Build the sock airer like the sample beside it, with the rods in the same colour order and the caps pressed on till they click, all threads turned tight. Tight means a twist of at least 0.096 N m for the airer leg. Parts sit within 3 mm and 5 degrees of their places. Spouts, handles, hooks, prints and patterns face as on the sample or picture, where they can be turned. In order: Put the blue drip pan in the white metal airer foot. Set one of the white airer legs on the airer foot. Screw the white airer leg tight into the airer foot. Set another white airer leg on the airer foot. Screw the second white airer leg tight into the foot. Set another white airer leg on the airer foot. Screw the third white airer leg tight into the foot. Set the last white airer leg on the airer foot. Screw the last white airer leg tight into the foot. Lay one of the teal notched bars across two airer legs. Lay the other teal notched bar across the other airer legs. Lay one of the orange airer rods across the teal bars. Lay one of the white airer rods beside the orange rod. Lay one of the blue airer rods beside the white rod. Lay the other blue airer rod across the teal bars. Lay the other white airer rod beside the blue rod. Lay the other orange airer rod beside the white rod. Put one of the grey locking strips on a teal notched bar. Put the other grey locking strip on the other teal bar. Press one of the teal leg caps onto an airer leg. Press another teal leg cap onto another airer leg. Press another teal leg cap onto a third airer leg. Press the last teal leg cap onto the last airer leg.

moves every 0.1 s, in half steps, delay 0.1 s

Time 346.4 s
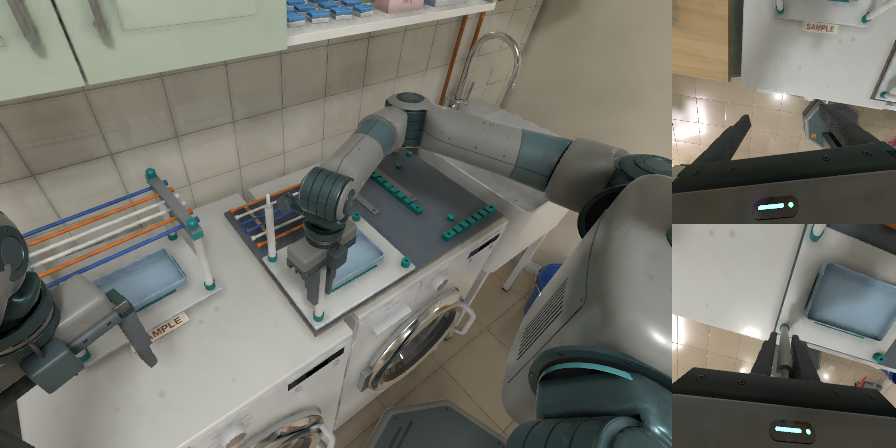C545 R501658356499600500554501584027e546595429 L435621290500600500558500581128e465566211

R502498500502346500500
R504498501502346500500
R504498501502348500500
R502498500500348500500
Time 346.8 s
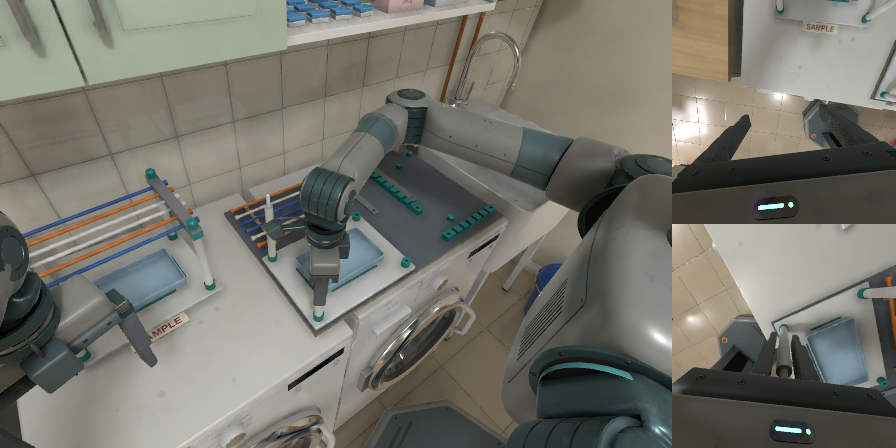C545 R501658356499600500473500596027e546593429 L435621290500600500558500581128e465566211

R502498500500348500500
R502498500502346500500e498484500
R504498501502362500500
R504498499500438500500
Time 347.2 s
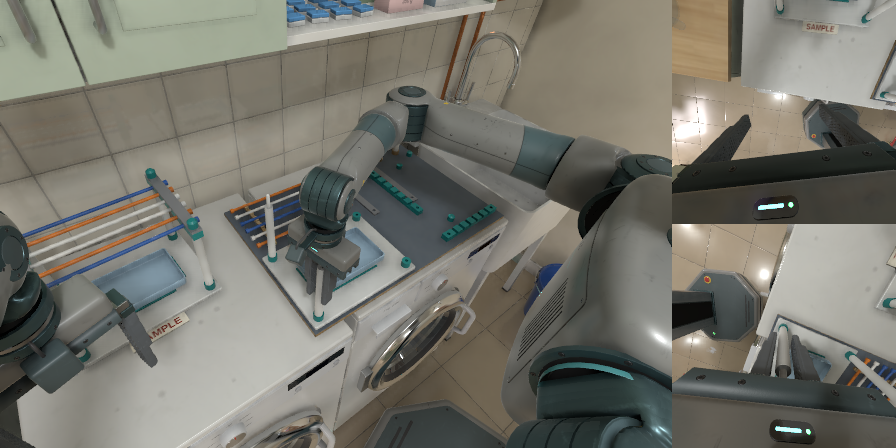C545 R501658356499600500411499546027e546591429 L435621290500600500558500581128e465567211

R504498499498528500487
R502498500498600500500
R502498500500636500500
R502498500500648502500
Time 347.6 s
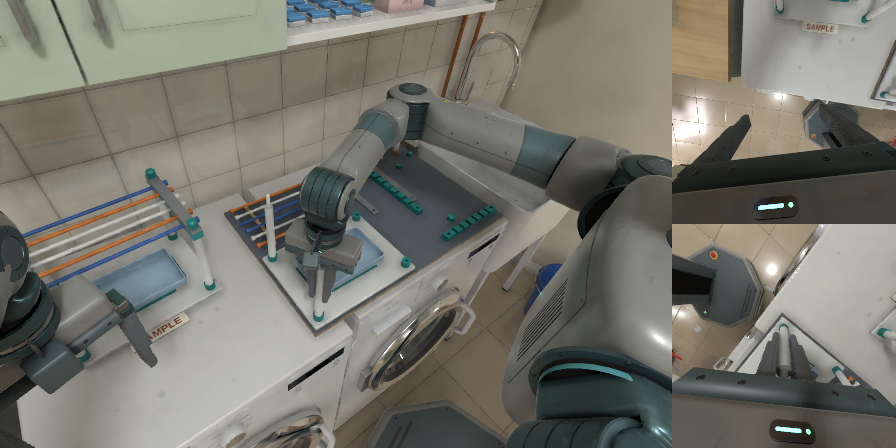C545 R501658356500600500416500554018e546591429 L435621290500600500558500581128e465567211

R502498500500650502495
R502500500498652501500
R502500500498652501500
R502500500498652501500
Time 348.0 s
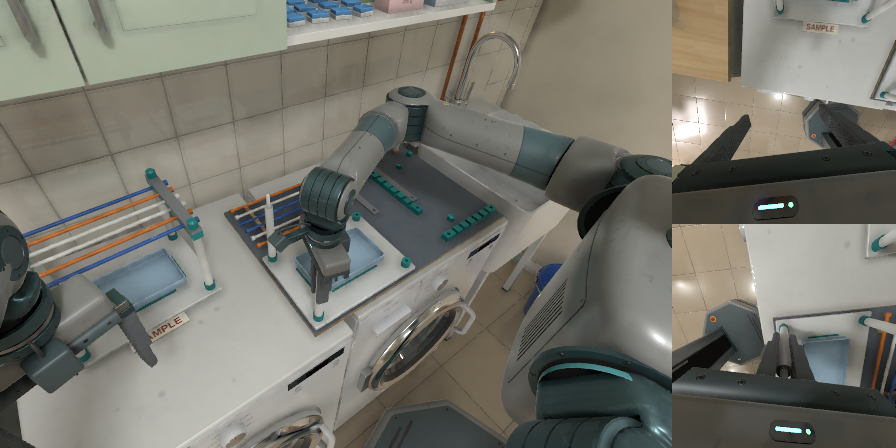C545 R501658356499600500482500598017e546593429 L435621290500600500558500581128e465567211

R502500500498652501500
R502500500498652501500
R504500499496646499500
R505500497496608499500
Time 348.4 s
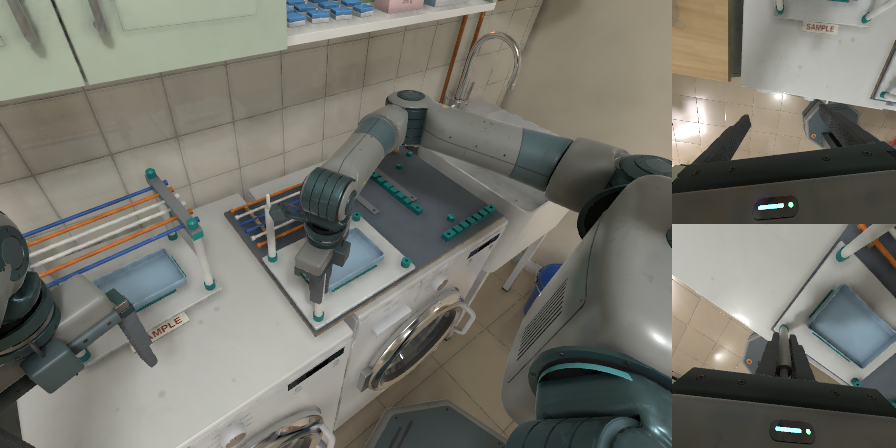C545 R501658357498600501559500581018e546595429 L435621290500600500558500581128e465567211

R503498497496564499500
hold
hold
hold
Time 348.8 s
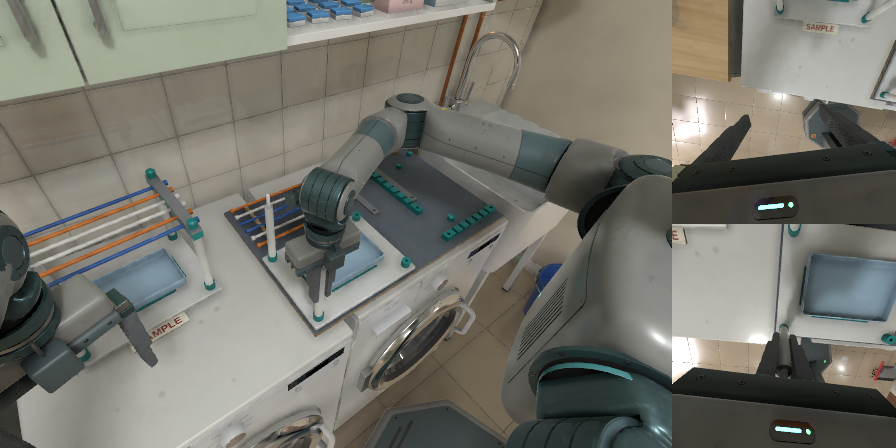C545 R501658356500600501584500554018e546596428 L435621290500600500558500581128e465567211

hold
R500498498498502501513
hold
R502498500500500502500
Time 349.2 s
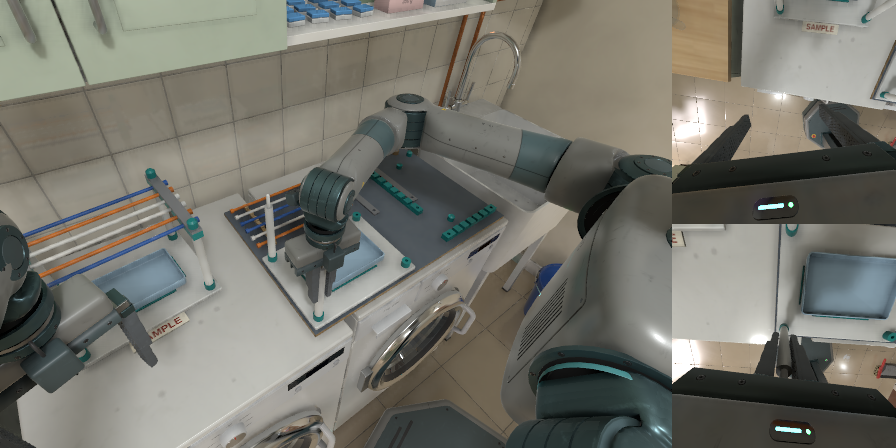C545 R501658356500600500585500553030e546596428 L435621290500600500558500581128e465567211

hold
hold
hold
hold
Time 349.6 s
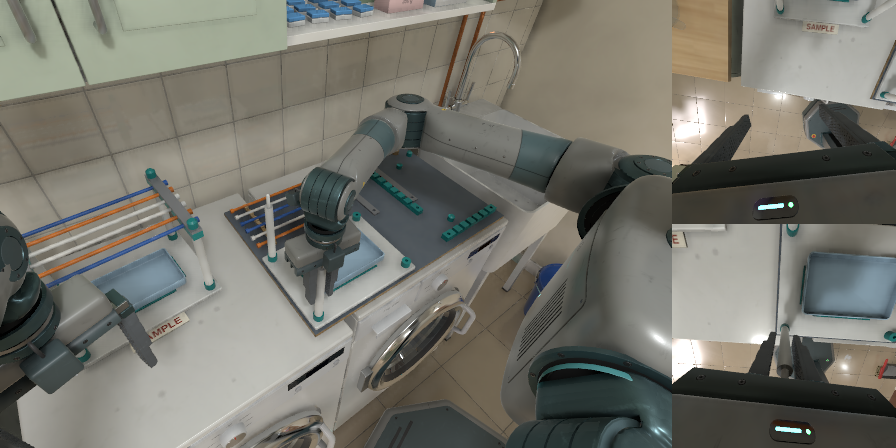C545 R501658356499600500585501553030e546596429 L435621290500600500558500581128e465567211

R498498510
R490498522
R478498548
R469498575
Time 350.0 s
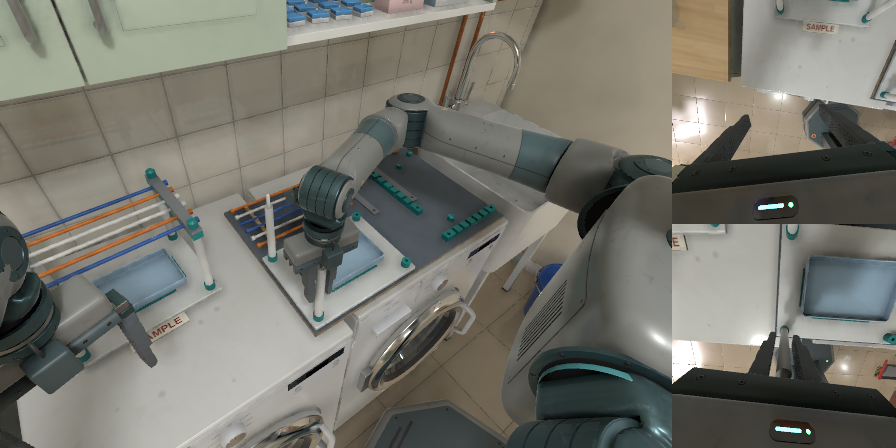C545 R500658359499600500585501553030e547596430 L435621289500600500558500581128e465567211

R475496603
R492494624498500500500
R516494636
R538494639e592488578
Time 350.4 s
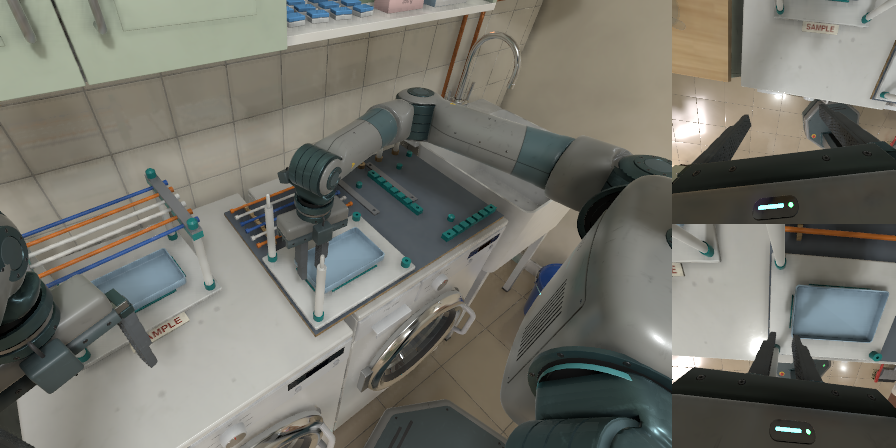C545 R497657377499600499585501553030e556595439 L435621290500600500558500581128e465567211

R554494639500498500500
R565496638500498498503
R570500635
R572502633502498499500
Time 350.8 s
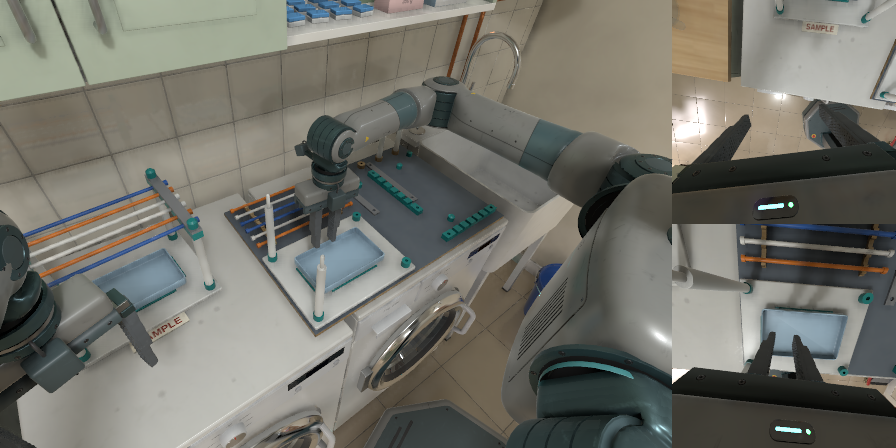C545 R505657398500600499584501554033e573594451 L435621290500600500558500581128e465566211

R575502632502498500500
R577502630502496500503
R579504631
R579504631
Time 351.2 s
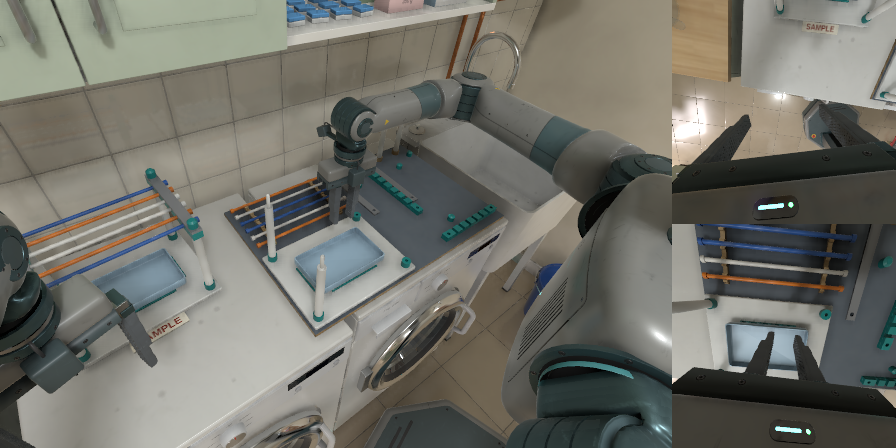C545 R517658419500600499583501555036e592594460 L435621290500600500558500581128e465566211

R579504631500498500500
R577502630500498500503e611492525
R577502628e606488520
R577502628502498500500
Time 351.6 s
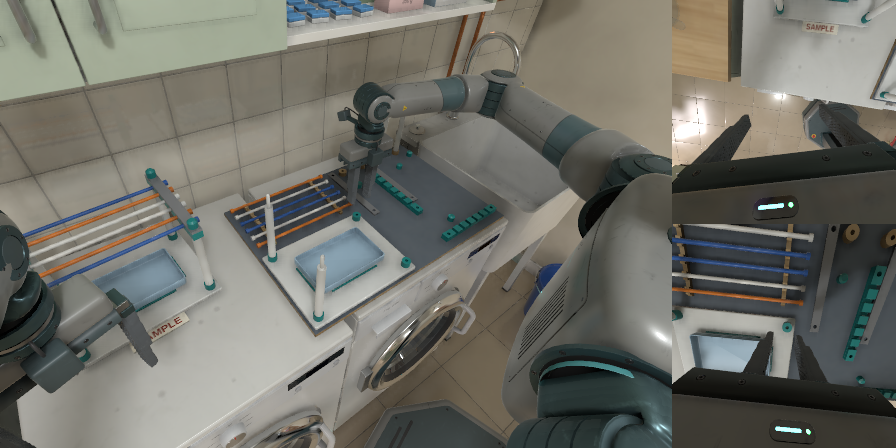C545 R529658440500600499583501556039e611593465 L435621290500600500558500581128e465566211

R579504629502496499500
R579504631502496499504
R577504630
R575504632500498500500
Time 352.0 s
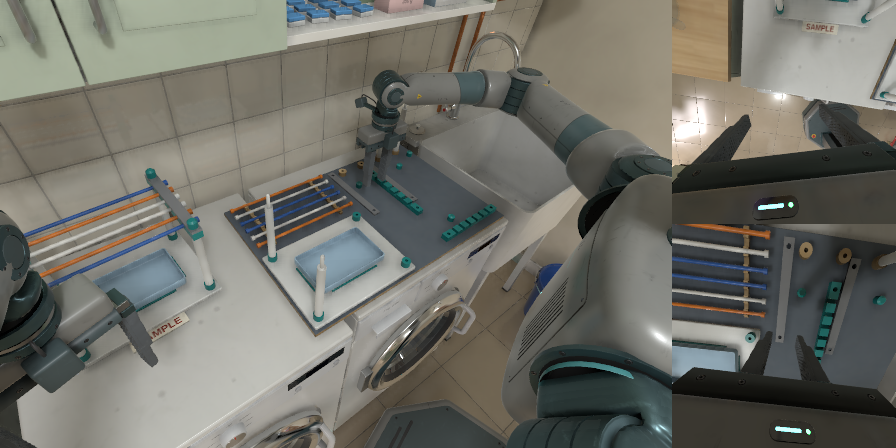C545 R541659460500600500582500558043e626592466 L435621290500600500558500581128e465567211

R575504632
R575504632502498500500
R575504632502498500500
R569504630502496500500e532494497
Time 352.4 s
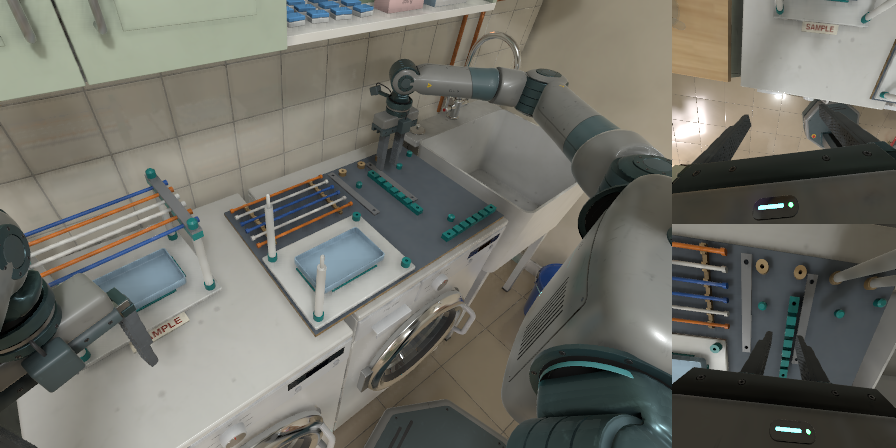C545 R552660481500600499581501558043e636592466 L435621290500600500558500581128e465567211

R558502625e510492500
R542502613
R522500588
R504500561
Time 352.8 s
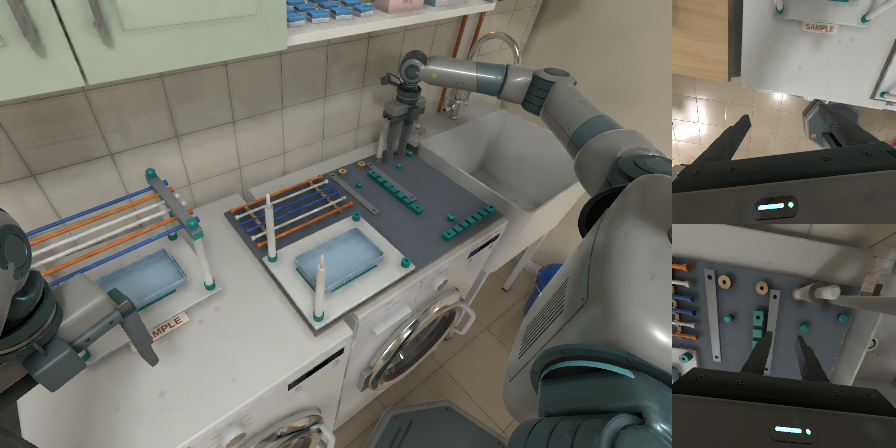C545 R560661500500600499580501560043e638591466 L435621290500600500558500581128e465567211

R496498532
hold
R499496504
hold
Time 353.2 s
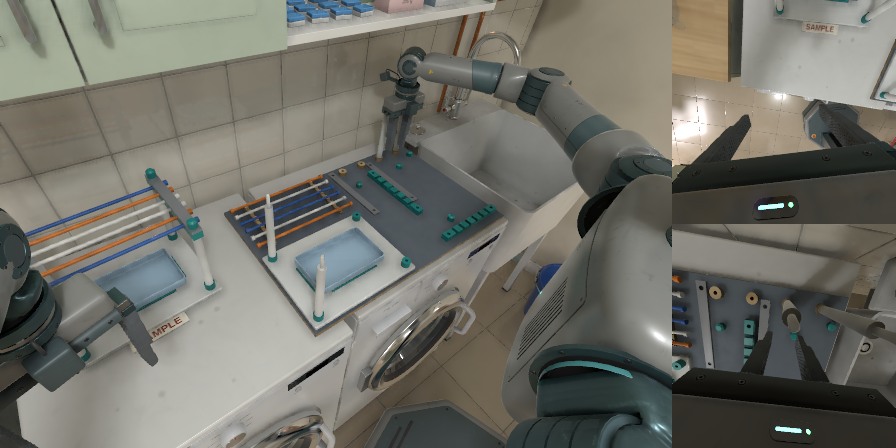C545 R559661504500600499580500560043e636591466 L435621290500600500558500581128e465567211

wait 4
R499498498
hold
hold
hold
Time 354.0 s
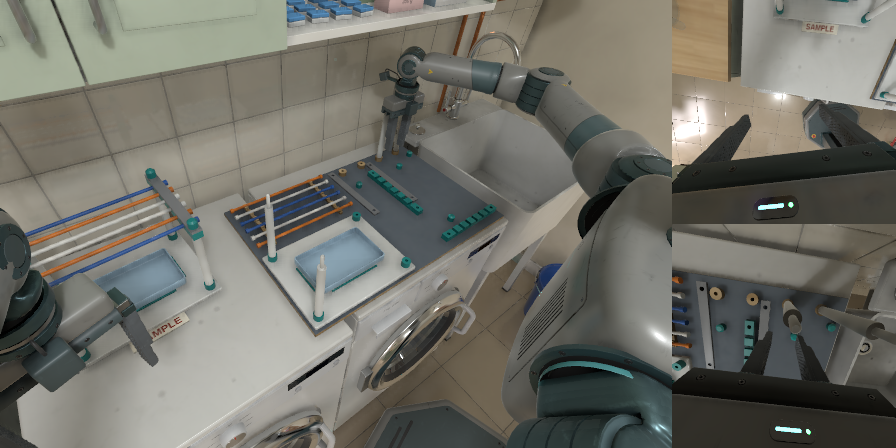C545 R559661504500600500580500559043e635591466 L435621290500600500558500581128e465567211

hold
R497498503
R491498510
R479496526
R470496540
R464496547
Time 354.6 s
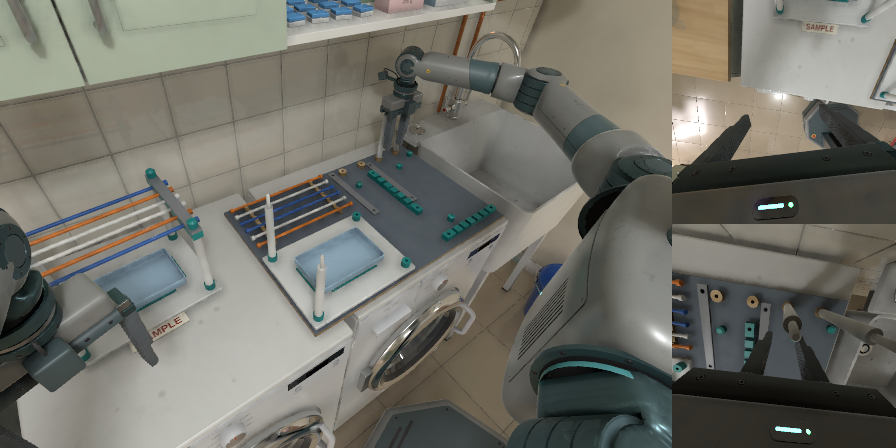C545 R557661507500600499580501559043e631591466 L435621290500600500558500581128e465567211

R464496547
R471496540
R480496530
R489498518
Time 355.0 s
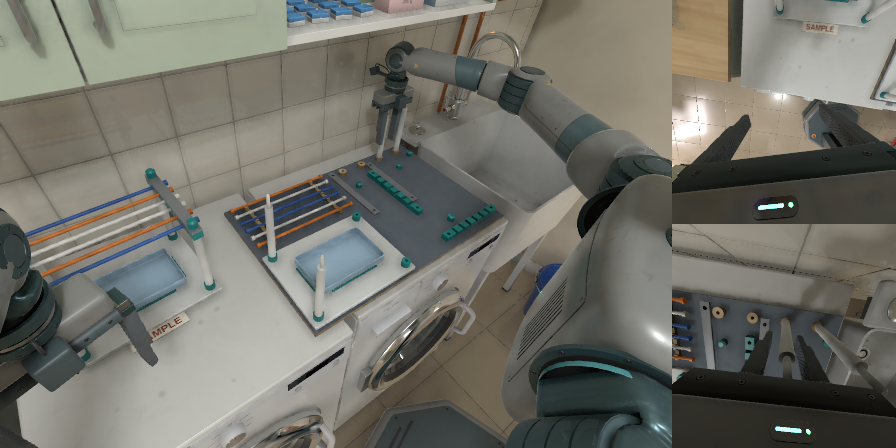C545 R551661514500600499580501560043e621591466 L435621290500600500558500581128e465567211

hold
R500498502
hold
R500498498502500500471
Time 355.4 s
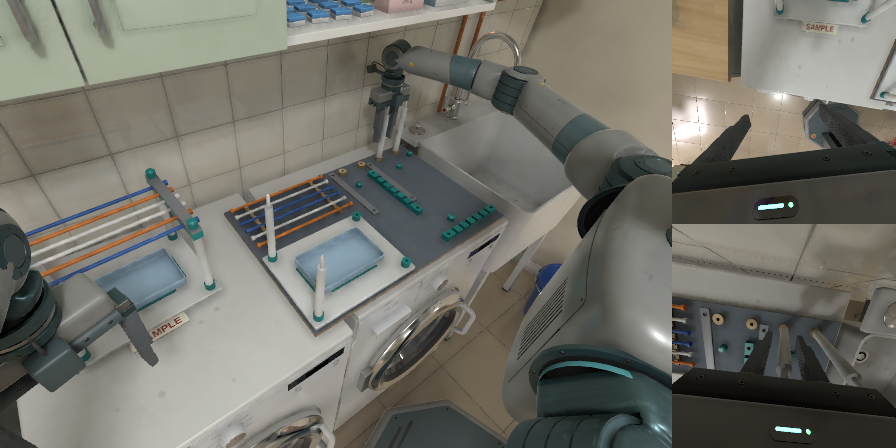C545 R550660516500600500580500559043e620591466 L435621290500600500558500581128e465567211

hold
hold
R502498499500500500495
hold
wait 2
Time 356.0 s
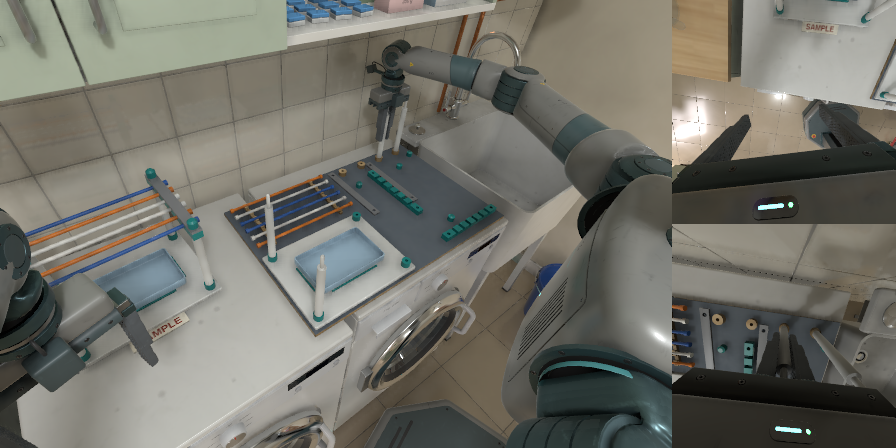C545 R550661516500600500580500560017e620591466 L435621290500600500558500581128e465567211

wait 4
R502486499
R503474497500498500500
R499462487500486500500
R496458476500470500500
R491460454500444500500
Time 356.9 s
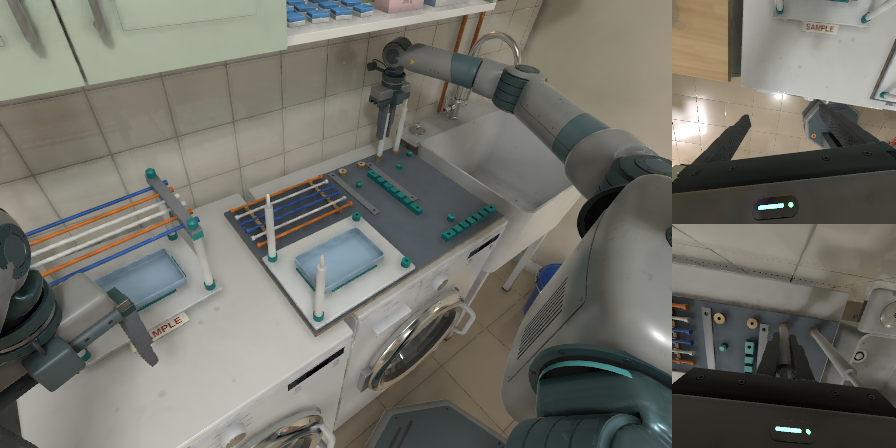C545 R550657515500600500578500562017e621590466 L435621290500600500558500581128e465567211

R486468439500422500500
R482478423500404500500
R479484419498396500500
R479486417498392500500
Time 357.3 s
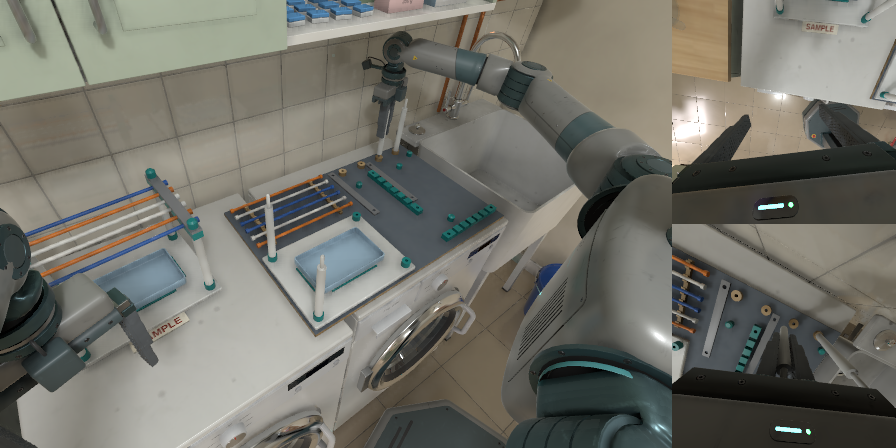C545 R547653506500600501546499589017e624588466 L435621290500600500558500581128e465567211

R480488415498392500500
R480490415498392500500e500494500
R478492412500392500500e494496501
R478492414500392500500e487494501
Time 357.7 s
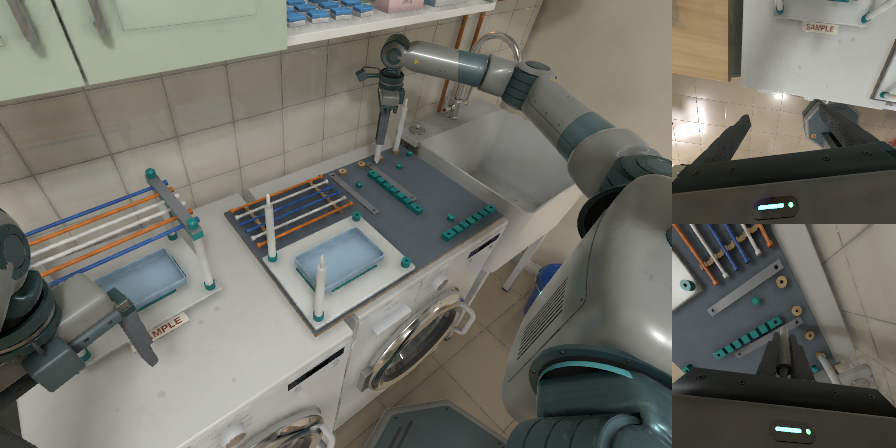C545 R544651493500600500489500599017e625588466 L435621290500600500558500581128e465566211

R478494414500390500500e490500500
R478494414498390500500e484498500
R478494414499390498500
R478494414499392498500
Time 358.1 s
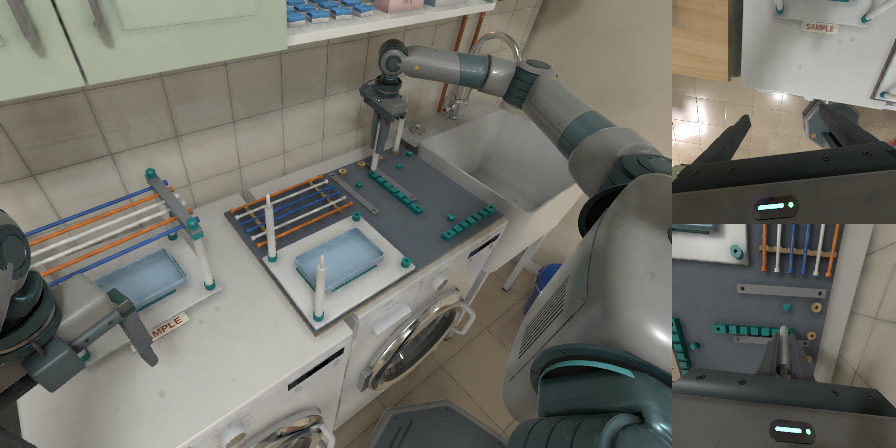C545 R540650480500600501434499575017e624587466 L435621290500600500558500581128e465567211

R477494416498392500500
R477496416498392500500
R477496416498392500500
R477496416498392500500
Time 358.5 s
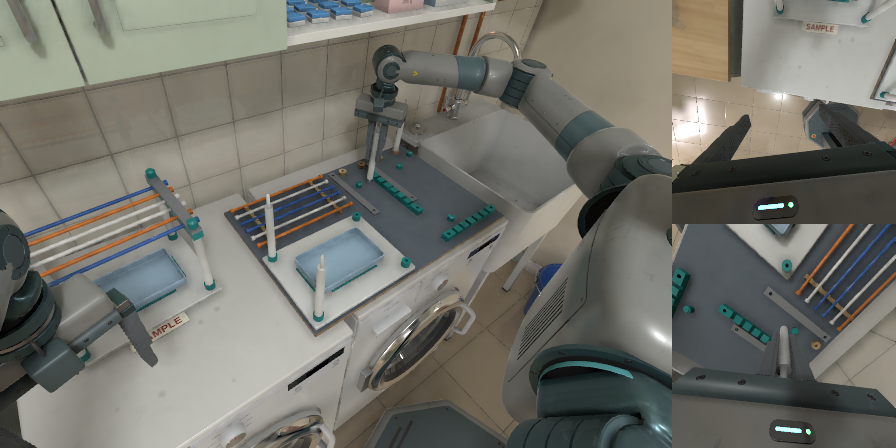C545 R536650466500600500403500526017e621588466 L435621290500600500558500581128e465567211

R477496418498392500500
R477496418498392500500e460496496
R477496418498390500500
R477498420498390500500
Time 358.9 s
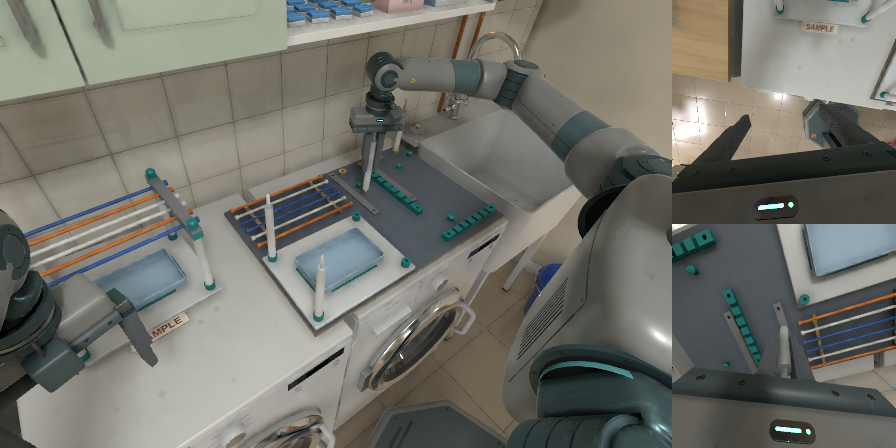C545 R532650454501600500406501467017e615587466 L435621290500600500558500581128e465566211

R478500422498392500500
R479506427498398500500
R481510434498410500500
R487518452498434500500
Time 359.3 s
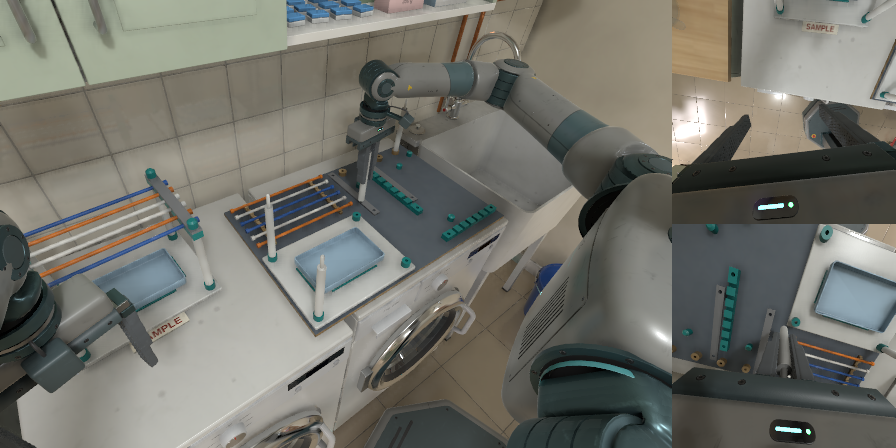C545 R528650442501600500439501421017e609588465 L435621290500600500558500581128e465566211

R493522469500458500500
hold
hold
R502502499
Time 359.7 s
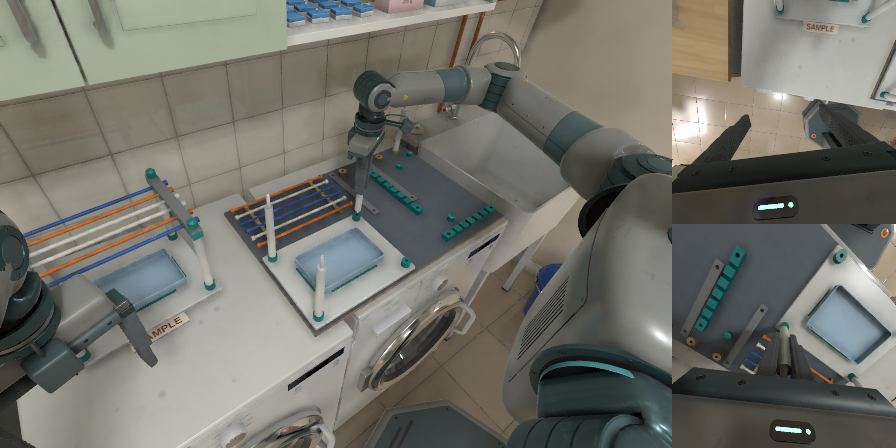C545 R527653437501600500460501408017e606590464 L435621290500600500558500581128e465566211

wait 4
R504498501
hold
hold
hold
R502500500
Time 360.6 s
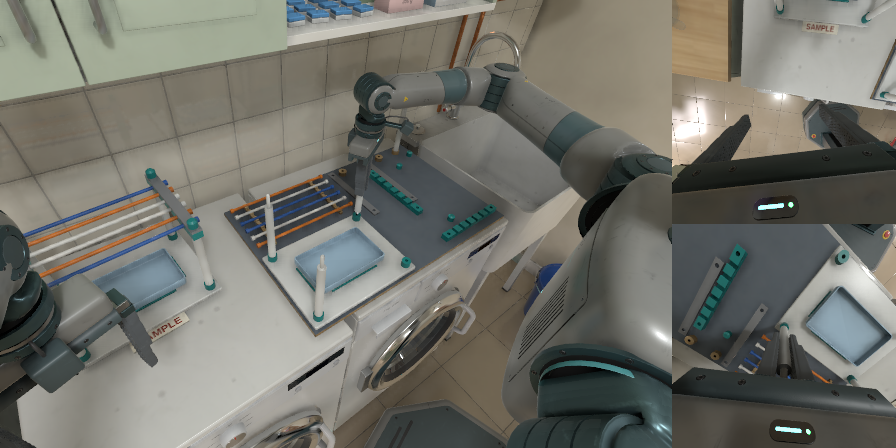C545 R527653437501600500460501408017e606590464 L435621290500600500558500581128e465566211

hold
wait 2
R502500499
R500504498
R500510498
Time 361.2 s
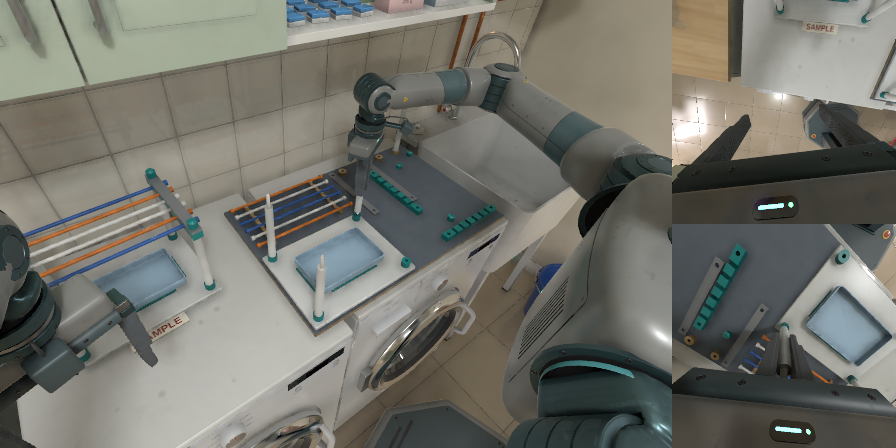C545 R527654437501600500460501408017e606590464 L435621290500600500558500581128e465566211

R502514499
R502512499
hold
hold
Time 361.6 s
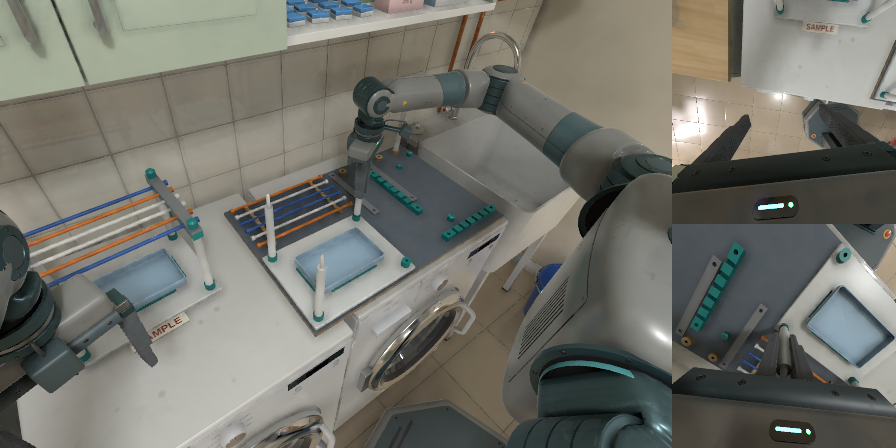C545 R527656436501600500460500408017e607591464 L435621290500600500558500581128e465566211

hold
hold
R502500500500500500515
hold
hold
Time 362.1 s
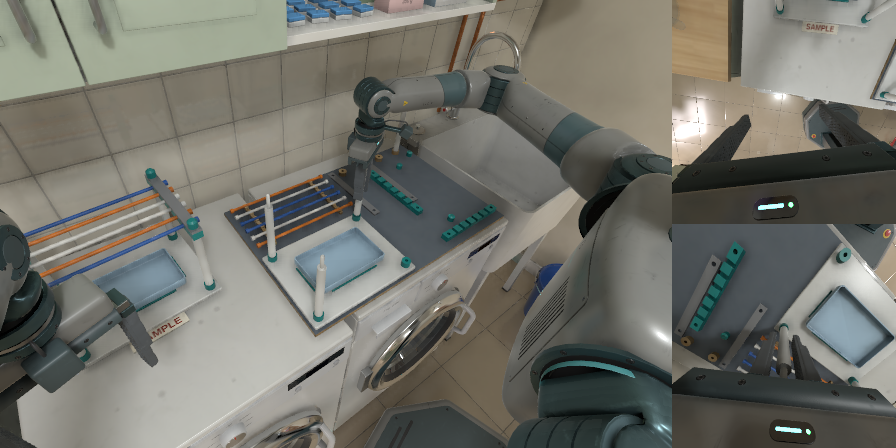C545 R527656436501600500460500408032e607591464 L435621290500600500558500581128e465566211

hold
hold
R502496500500500502500
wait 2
R502498500
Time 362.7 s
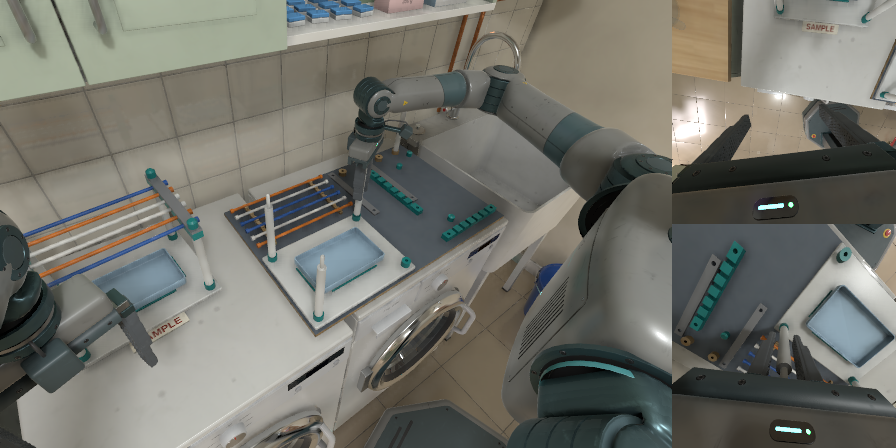C545 R526656437501600500460500408032e607591464 L435621290500600500558500581128e465566211

hold
hold
R502498500502500500482
hold
hold
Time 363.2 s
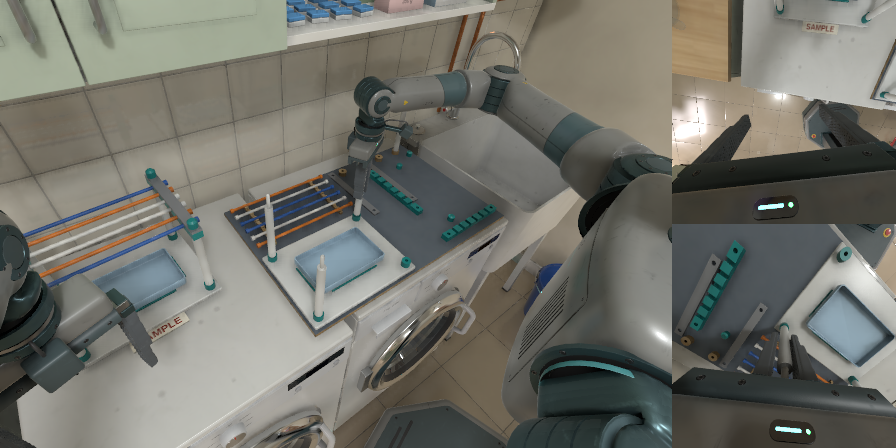C545 R526656437500600500460500408017e607591464 L435621290500600500558500581128e465566211

hold
hold
R502498500500500500495
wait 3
R502498500500544500500e496498499
R502498500500590500500
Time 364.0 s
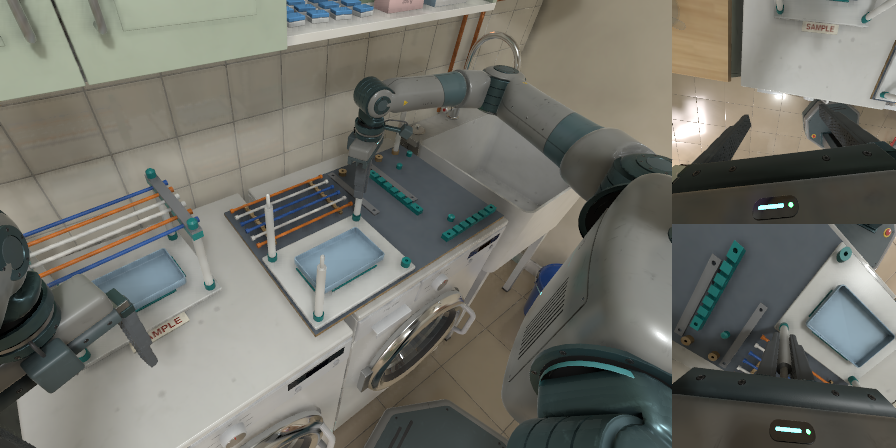C545 R526656437500600500460500408017e607591464 L435621290500600500558500581128e465566211

R502498500500628500500
R502498500502642500500
R502498500502648500500e496502499
R502498500502648500500 Le497508505
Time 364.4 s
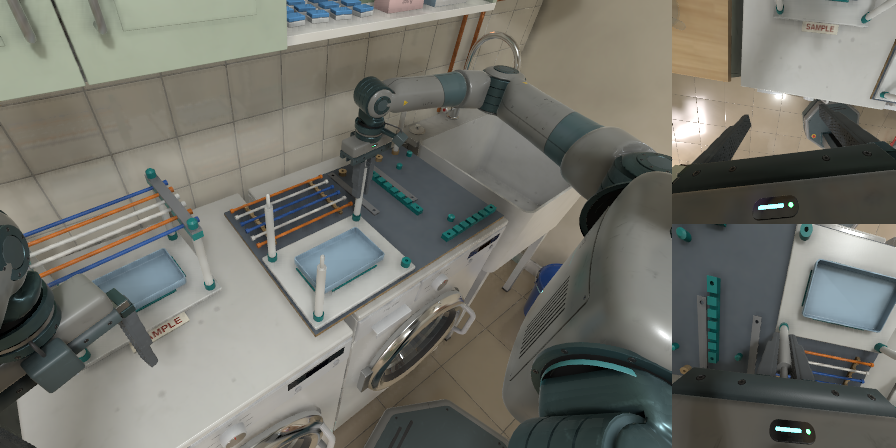C545 R526656437500600500412500452017e607592464 L435621290500600500558500581128e465566211

R502498500502650500500e496500499
R502498500502650500500
R502498500502650500500
R502498500500650500500e494502499
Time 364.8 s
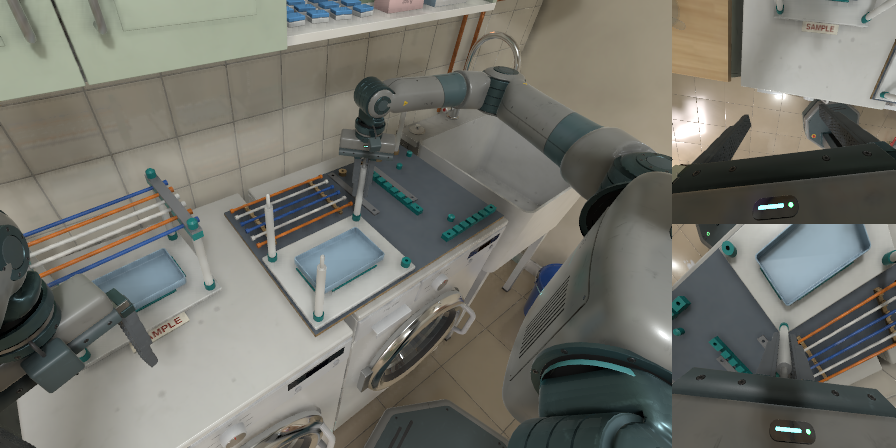C545 R526656437500600500405500531017e607592464 L435621290500600500558500581128e465566211

R502498500500650500500
R502498500500650500500
R502498500500648500500
R502498500500648500500e492504498
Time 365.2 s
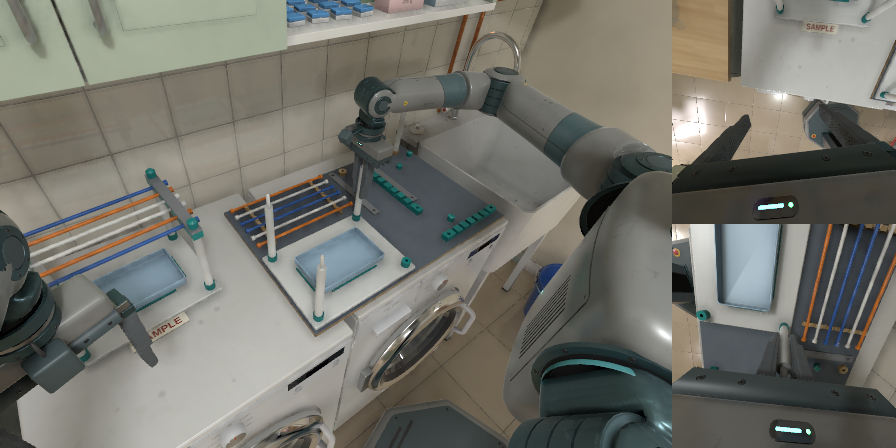C545 R526656437500600500457500590017e607593464 L435621290500600500558500581128e465566211

R502498500500650500500
R502498500500650498500
R502498500500650500500
R502498500500650500500e492502498
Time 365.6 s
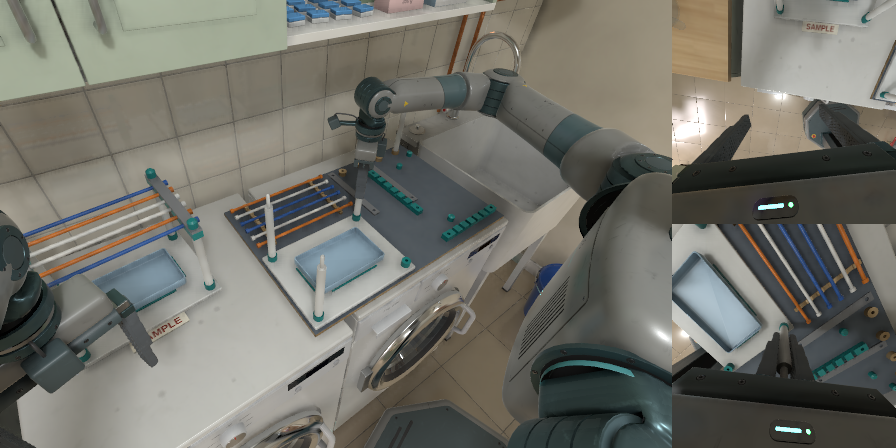C545 R526656437500600500536500593017e607593464 L435621290500600500558500581128e465567211

R502498500500650500500
R502498500500650500500
R502498500500650500500
R502498500500650500500e494504499
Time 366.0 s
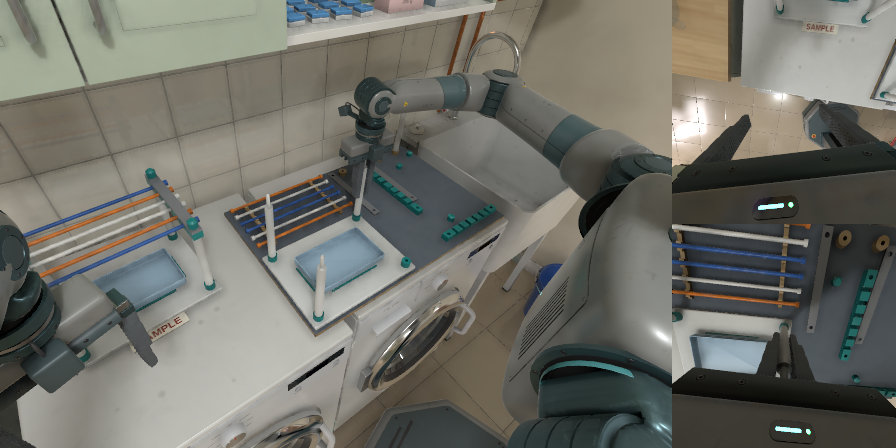C545 R526656437500600500593500538017e607594464 L435621290500600500558500581128e465567211

R502498500500650500500
R502498500500642500500
R502498500500604500500
R502498500500560500500
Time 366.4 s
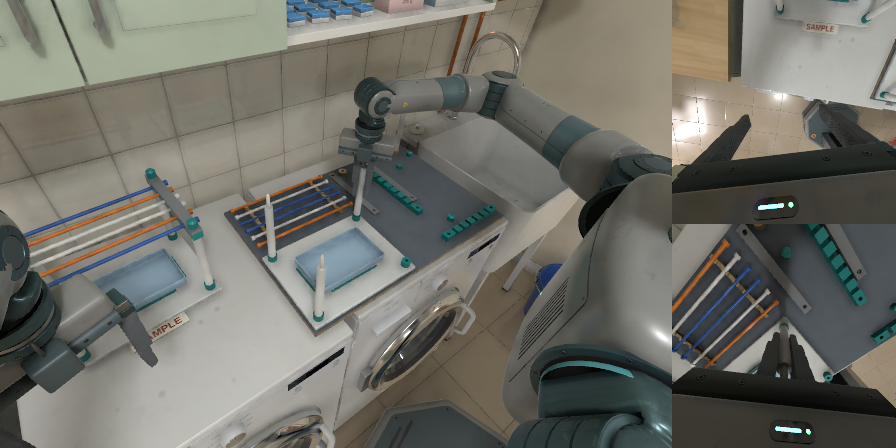C545 R526656437500600500592500460017e607595464 L435621290500600500558500581128e465567211

hold
hold
hold
hold
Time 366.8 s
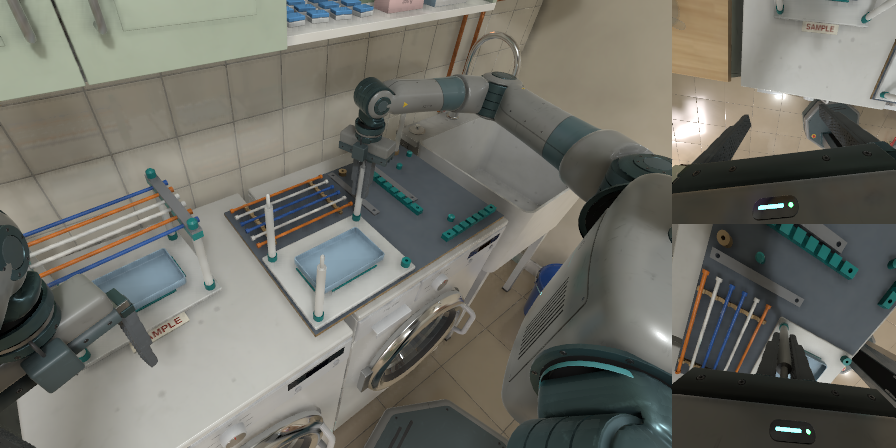C545 R526656437500600500583500445017e607595464 L435621290500600500558500581128e465567211

R502498500500454500510
R502498500500408500500e496494499
R502498500500368500500
R502498499500354500500
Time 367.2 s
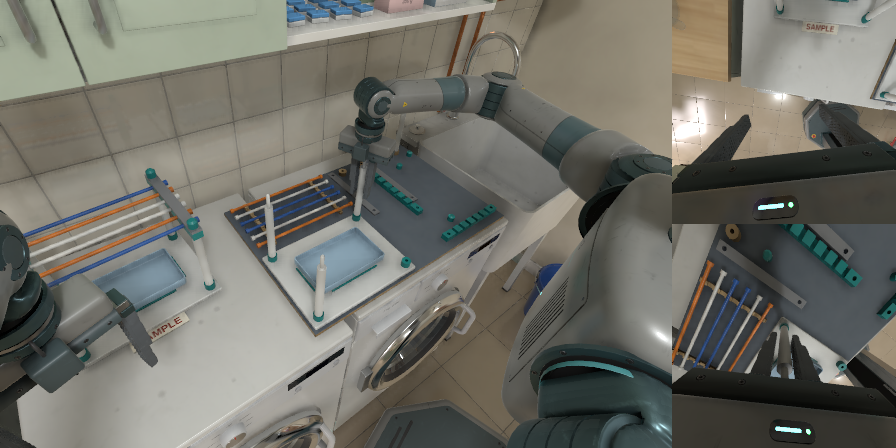C545 R526656437500600500595500469027e607594464 L435621290500600500558500581128e465566211

R504500499500348500500
R504500499500348500500
R502500500500346500500e500490502
R502498500498348500500
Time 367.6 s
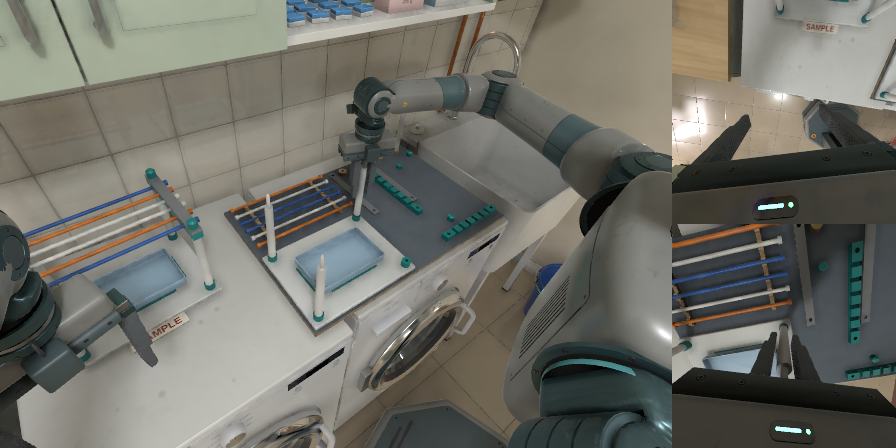C545 R526656437500600500587500549027e607594464 L435621290500600500558500581128e465566211

R502498500498346500500
R502496499498348500500
R502498499500346500500
R502498499500346500500
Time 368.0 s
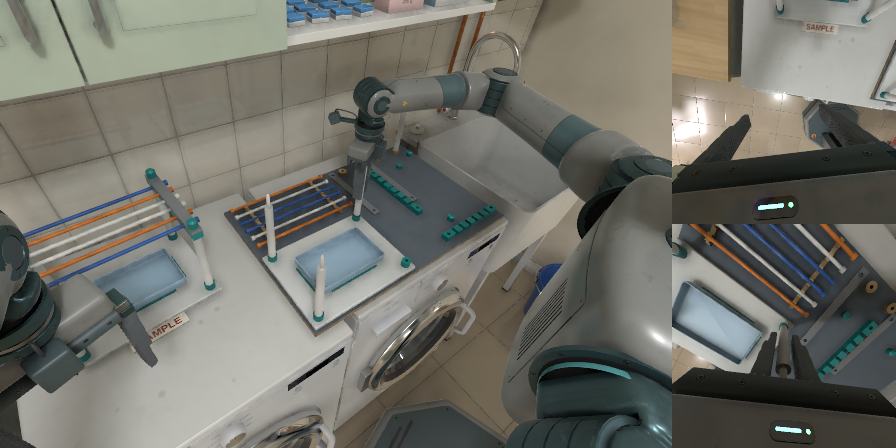C545 R526656437500600500523500597027e607592464 L435621290500600500558500581128e465567211

R502500499500346500500
R502500500500348500500e496496499
R502500500500348500500
R502498500500348500500
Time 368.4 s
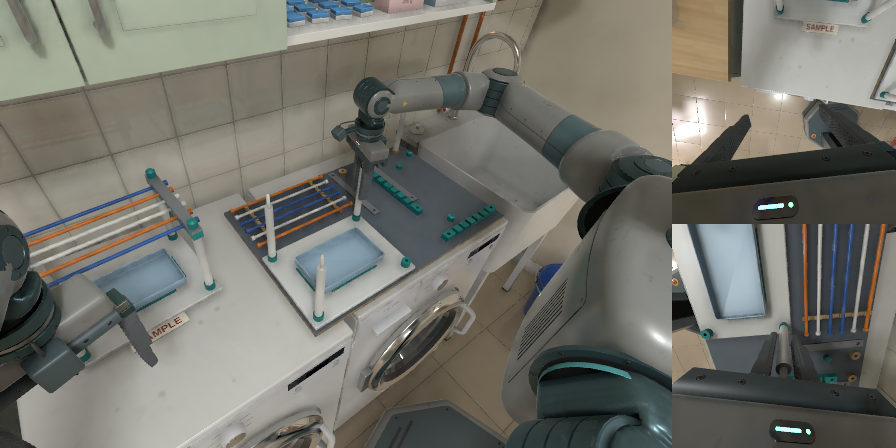C545 R526656437500600500443500582027e607592464 L435621290500600500558500581128e465567211

R504498499498346500500
R504498499498346500500
R502498499498346500500e496496499
R502498500500348500500
